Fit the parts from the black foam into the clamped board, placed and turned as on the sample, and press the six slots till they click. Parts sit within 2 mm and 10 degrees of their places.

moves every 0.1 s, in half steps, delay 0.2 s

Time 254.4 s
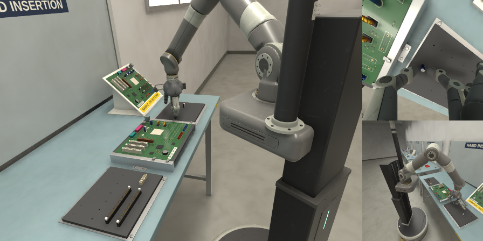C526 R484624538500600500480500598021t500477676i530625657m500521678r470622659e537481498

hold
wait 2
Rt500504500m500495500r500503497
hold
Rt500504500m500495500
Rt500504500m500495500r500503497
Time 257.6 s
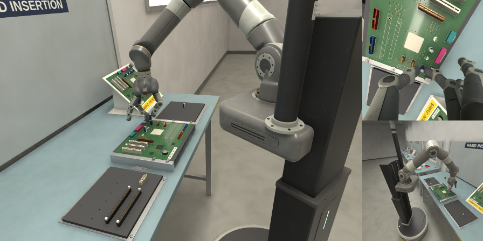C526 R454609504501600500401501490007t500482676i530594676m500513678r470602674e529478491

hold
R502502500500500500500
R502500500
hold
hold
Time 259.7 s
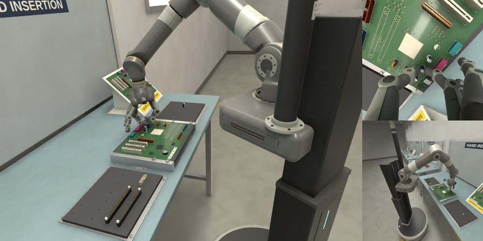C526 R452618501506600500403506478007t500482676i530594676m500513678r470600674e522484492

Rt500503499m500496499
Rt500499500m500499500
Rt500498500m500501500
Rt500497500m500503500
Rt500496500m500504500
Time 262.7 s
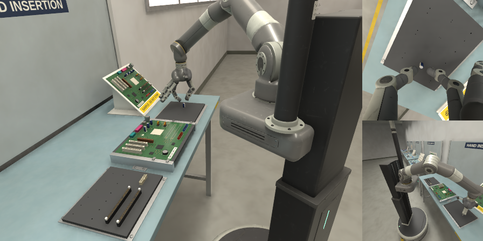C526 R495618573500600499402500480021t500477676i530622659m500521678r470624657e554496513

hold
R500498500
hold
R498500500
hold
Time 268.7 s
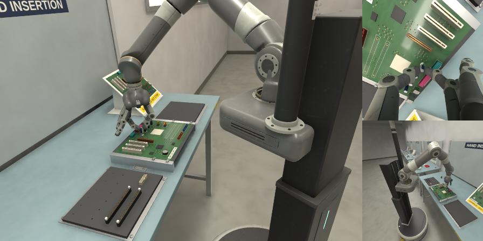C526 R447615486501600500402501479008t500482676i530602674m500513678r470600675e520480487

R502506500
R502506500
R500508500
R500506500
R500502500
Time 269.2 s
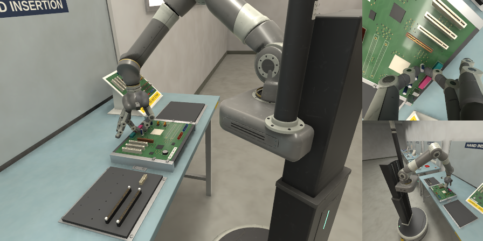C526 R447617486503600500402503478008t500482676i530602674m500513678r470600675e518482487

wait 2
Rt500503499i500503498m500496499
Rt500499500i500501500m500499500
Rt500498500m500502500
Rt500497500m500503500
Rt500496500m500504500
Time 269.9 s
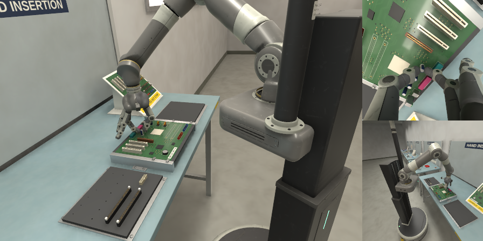C526 R447618486503600500402503478008t500482676i530601675m500514678r470600675e518482487

Rt500496500i500507496m500506500r500507496
Rt500498500i500513491r500514491
Rt500499500i500511492r500515490
Ri500510493r500514490
Ri500511491r500513490
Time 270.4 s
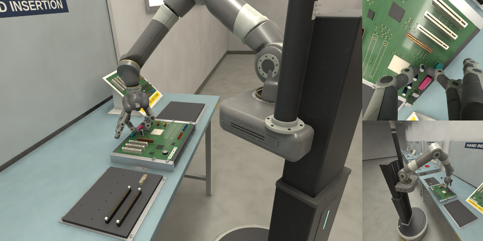C526 R447618486503600500402503478019t500477676i530608671m500520678r470605672e518482487

R500496500i500510492
R500488500i500507494r500506495
R500480500
R502474500i500501499
R502478500r500501499
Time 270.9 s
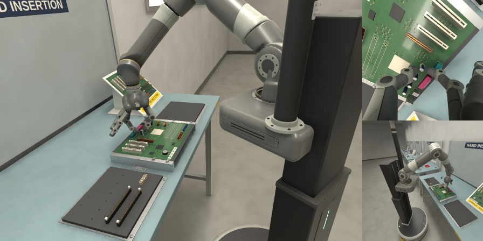C526 R447617486503600500402503478020t500477676i530623658m500521678r470623659e518482486

Ri500502498
hold
hold
R501492492500496500500t500492500i500503497m500508500
R504486478500490500500t500484500m500516500
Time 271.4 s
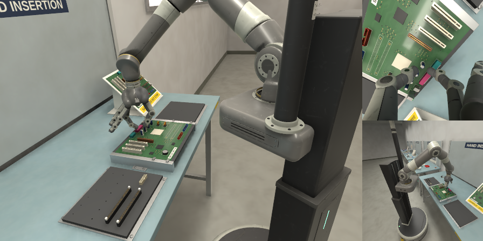C526 R447613486503600500402503478020t500477676i530622659m500521678r470624657e520479486

R507486455500482500500
R510488429500472500500
R513490407500462502500
R516496389500454502500e494482473
R519500384500452500500
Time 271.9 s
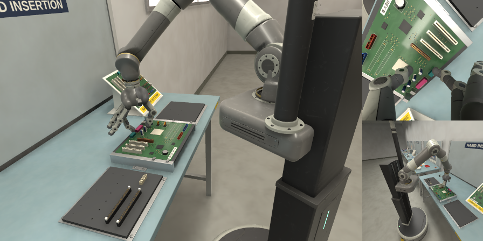C526 R448610476503600500406503465049t500463676i530622659m500536678r470624657e520475482

R517506381500450500500
R517512381498450502500
R519516382498452502500
R517522385498452500500
R516528389498454500500e454520468
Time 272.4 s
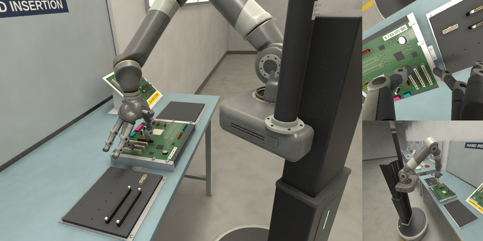C526 R453611444501600501433501426052t500461676i530622659m500537678r470624657e516472473

R515536407498462500500e456526473
R511540431498472502500
R506536461498484502500
R503530484
R501516496500498500500
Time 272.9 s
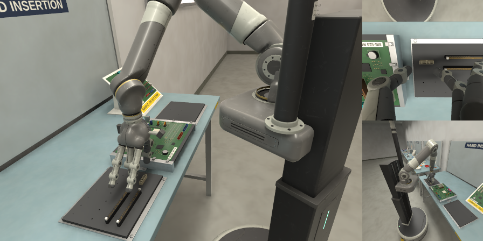C526 R457620416500600500466500406052t500461676i530622659m500537678r470624657e504477463

hold
hold
hold
R500500502
hold
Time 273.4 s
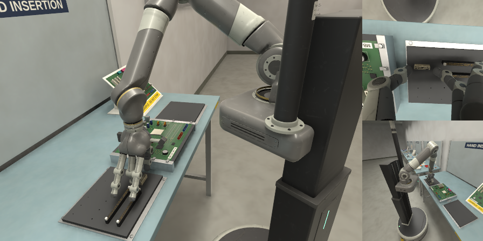C526 R458624414500600500469500405052t500461676i530622659m500537678r470624657e501479461

hold
R500504502
R500510502
R500514500
R500514500
R502510500
R502506500
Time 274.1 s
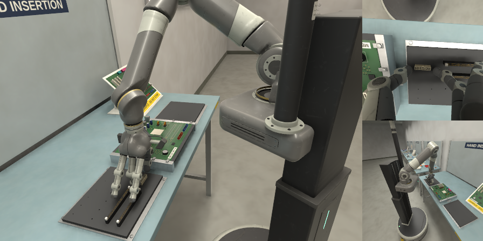C526 R457626415500600500469500405052t500461676i530622659m500537678r470624657e500481461

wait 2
R500500500
hold
Rt500504500i500502498m500495500
Rt500505500
Rt500505500m500495500
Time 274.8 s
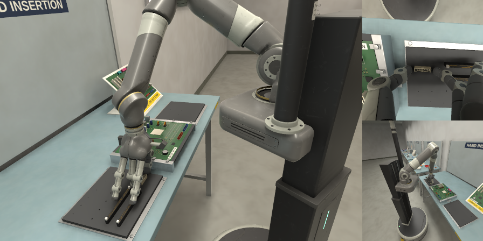C526 R458627415500600500469500405052t500461676i530622659m500537678r470624657e499481461

Rt500505500i500503497m500495500
Rt500505500m500495500
Rt500502500m500499500
Rt500503499i500503497m500495498r500499501
Rt500505498i500500499m500490497r500494505
Rt500508498i500496503m500487496r500493506
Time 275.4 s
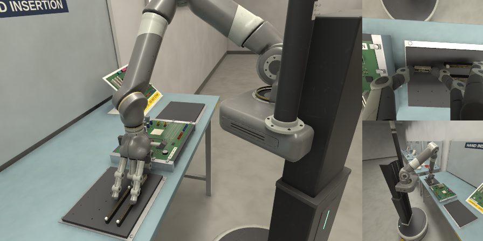C526 R458627415500600500469500405041t500467676i530621661m500531679r470624657e499481461

R500494500i500493505r500492506
R500488500t500508498i500494504r500492506
R500480500i500497502r500492506
R502476502i500500499r500492505
R502468512500496500500i500502499r500492505
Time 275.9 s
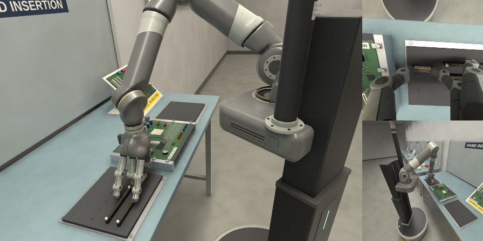C526 R457625415500600500469500405039t500467676i530607671m500530678r470615665e500481461

R504460527500488500500r500492505
R509458554498476500500r500492505
R514460579500464500500r500492505
R516466600500456500500r500493504
R517474610500450498500e566492567
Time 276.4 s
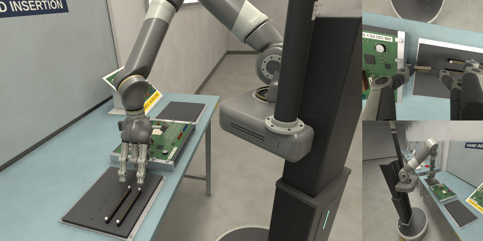C526 R459615423500600500482500402039t500467676i530607671m500530678r470603673e508474466

R518480614500448498500
R516484616500446500500
R518488616500446500500
R518492616502446500500
R518496616502446500500
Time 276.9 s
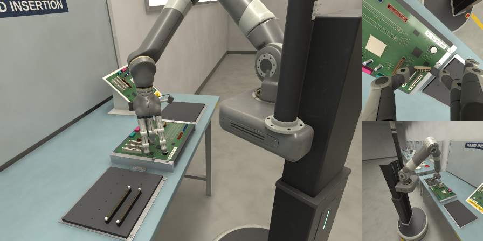C526 R463609455500600499531499405039t500467676i530608671m500530678r470597676e527472483

R518500616502446500500
R518504616502446500500
R518508616500448500500e547530546
R518514614500448500500e541536545
R515518606502452500500e532536538
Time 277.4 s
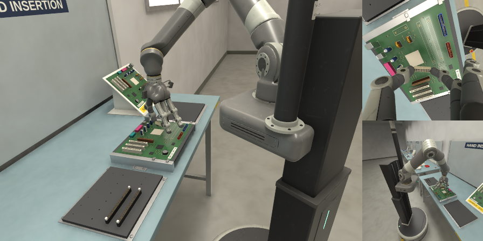C526 R468609487499600499575500433039t500467676i530608671m500530678r470597676e543475496

R510516575502466500500
R505514541502480500500
R504512525502486500500
R505514521500486500500e525546534
R504514523502490500500e548582556
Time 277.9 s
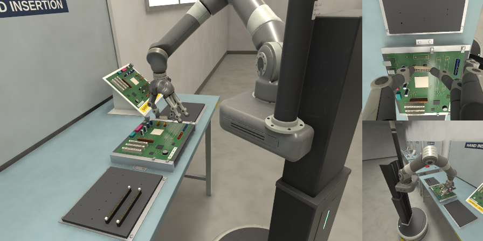C526 R472613508500600499592500462039t500467676i530608671m500530678r470597676e551484505

R503516521502494500500e539574545
R500514510e519544523
R498508500e507518509
hold
hold
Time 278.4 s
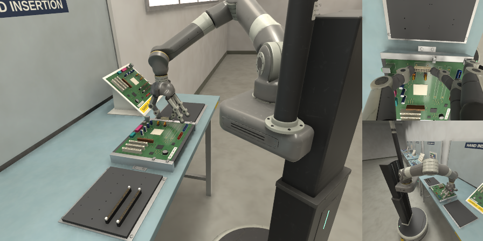C526 R472617513500600500595500468039t500467676i530608671m500530678r470597676e559499515

hold
hold
R498504498501500504500
R498510498
R500510500501500504500
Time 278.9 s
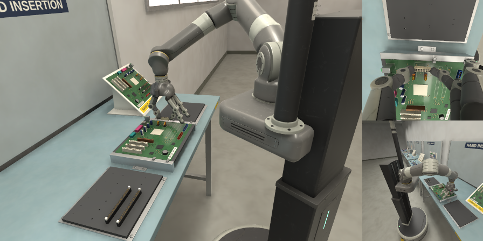C526 R472617513500600500595500468039t500467676i530608671m500530678r470597676e559500515

R500510500
R502508500500500500500
R500506500
R500506500
R500506500
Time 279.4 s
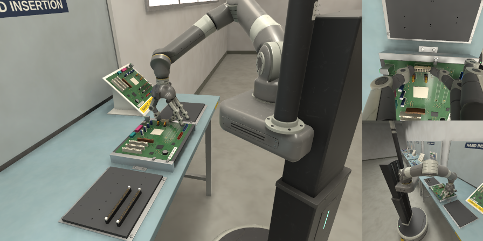C526 R472620513497600501595503468039t500467676i530608671m500530678r470597676e560501516

hold
hold
hold
Rt500504499m500494499
Rt500499500m500499500
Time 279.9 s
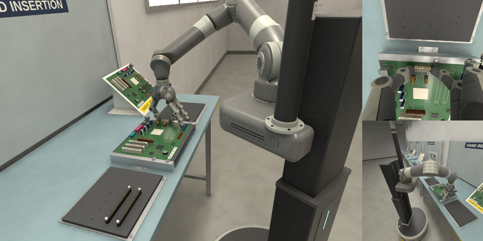C526 R472621513497600501595503468039t500467676i530608671m500530678r470597676e559501516

Rt500498500m500501500
Rt500497500m500503500
Rt500496500m500504500
Rt500496500i500505497m500505500r500508496
Ri500511492r500516491
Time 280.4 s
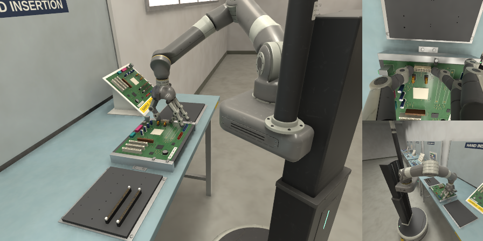C526 R472621513497600501595503468044t500465676i530608671m500532678r470597676e559501516

Ri500511492r500520487
Ri500511491r500516488
Ri500506495r500510492
R500496500i500505496r500508493
R500488500i500505496r500508493
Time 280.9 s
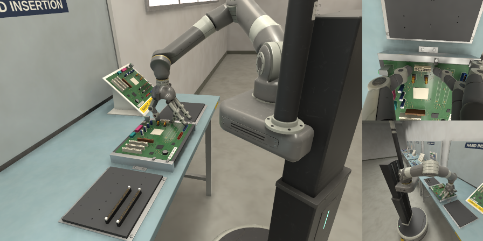C526 R472621513497600501595503468051t500462676i530618663m500536678r470615665e559501516

R502480500i500504496r500505496
R502476500r500508493
R500480500i500503497r500505496
R500490500i500505496r500503497
Ri500503497
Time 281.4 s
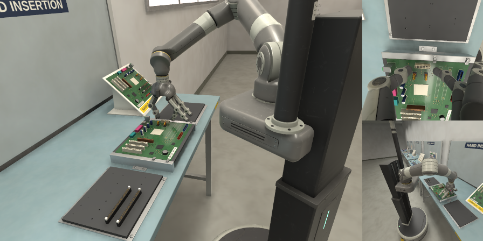C526 R472616513497600501595503468051t500462676i530621660m500536678r470623658e560499515

Ri500503497
Ri500501499
R499496496500502500500t500491500m500508500
R496488487500504500500t500483500m500517500
R491484466500512500500t500476500m500524500e493490495
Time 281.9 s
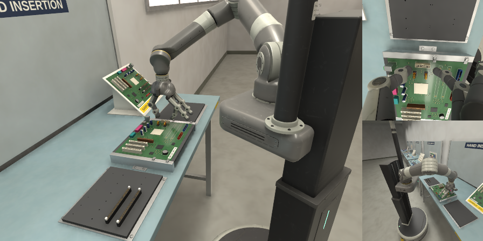C526 R472615513497600501595503468051t500462676i530625657m500536678r470625657e560498515

R486482439500522500500t500472500m500527500e483488493
R479484416500530500500t500471500m500528500e469484489
R474486395500536498500t500473500m500525500e454484484
R474490384498540498500
R472492382498542500500t500493499m500508499
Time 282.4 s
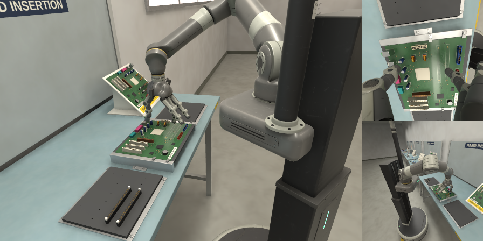C526 R469611500497600501588503453112t500432677i530625657m500568679r470625657e557495513

R472494382498542500500t500496499e434496479
R471496380498542500500e429504478
R471500380498542500500e423508473
R470502382498542500500e420510467
R472502382498542500500e421512463
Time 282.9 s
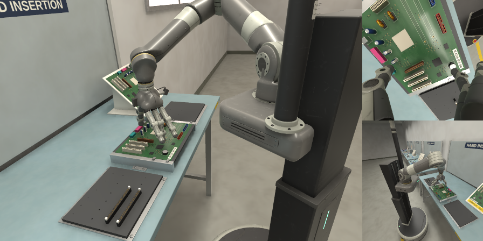C526 R461609464499600502560502420146t500415676i530625657m500584678r470625657e539493507

R472502382498542500500e420516459
R472504382498540500500e418520454
R472506382498540500500e419522448
R470510382498542502500e420524443
R472512382498542502500e423528437
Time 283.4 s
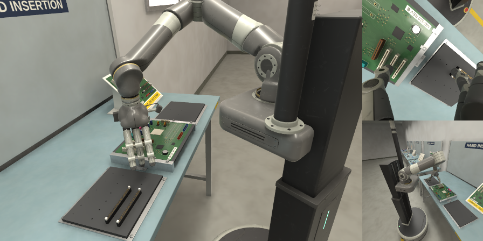C526 R454610434500600502527502404147t500413676i530625657m500584678r470625657e516496495

R472514382498542500500e426532431
R472518384498540502500e431534428
R476522395498536502500e440534432
R480526412498532502500e451534439
R486526439498522502500e465530454
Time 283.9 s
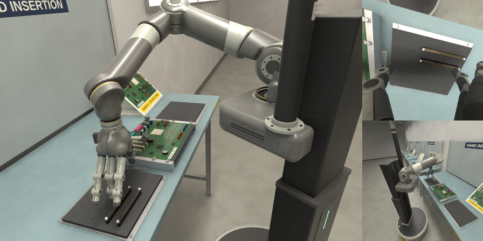C526 R445615398500600501483501401147t500414676i530625657m500584678r470625657e494504476

R491526468498510502500e481522477
R496518489498504502500e491518492
R500508500
hold
hold
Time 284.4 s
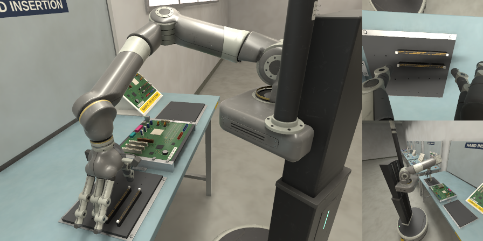C526 R442621386500600500468500405147t500414676i530625657m500584678r470625657e485511465

hold
hold
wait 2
R502508500
R502516500
R502520500
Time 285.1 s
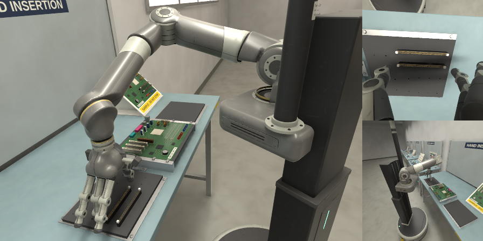C526 R442621386500600500469500405147t500414676i530625657m500584678r470625657e485511466

R502518500
R500514500
R500508500
hold
hold
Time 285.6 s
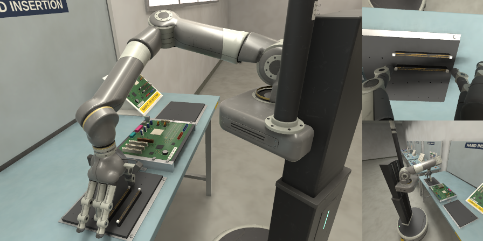C526 R442626386500600500469500405147t500414676i530625657m500584678r470625657e484514465

R500500500
hold
Rt500506500m500495500
Rt500507500
Rm500495500
Rt500498500m500495500
Rm500495500
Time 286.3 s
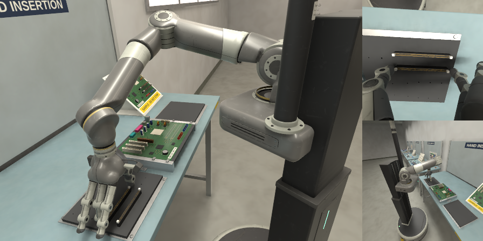C526 R442626386500600500469500405138t500418676i530625657m500580678r470625657e484514465

Rm500495500
Rt500505502i500498502m500494502r500499501
Rt500511503i500493506m500487503r500493506
Rt500515503m500481503
R502494500i500493506m500481502r500492506
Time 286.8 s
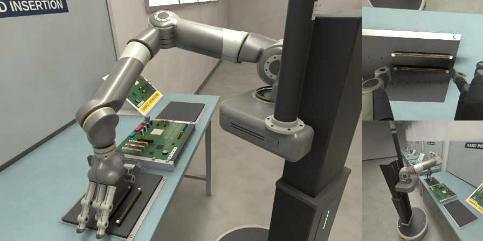C526 R442626386500600500469500405136t500416676i530625657m500575678r470625657e484514465

R502488500t500513502i500492506m500480502r500492506
R500482500i500492506r500492506
R502476502i500492506r500492505
R507470519i500492505r500492505
R514468541i500493504r500492505e525476534
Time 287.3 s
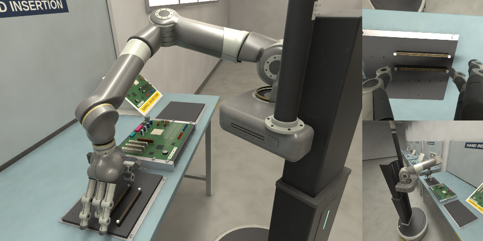C526 R443623386500600500469500405132t500419676i530612667m500574679r470612667e485512465

R525470571i500496502r500492505e541474559
R535474597i500495503r500492505e559470576
R539480610i500494503r500493504e570470582
R541484612e577468577
R540488614e580472572
